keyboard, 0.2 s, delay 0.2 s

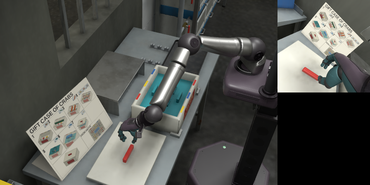R -45 1290 1048, 1 100 1, -93 1 38, 30, tips 15 24 124, 23 69 125, 7 70 126, -10 40 66, -21 39 60. Base. Camera 1429, 0 69 73, 100 0 0

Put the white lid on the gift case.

> f1 s1
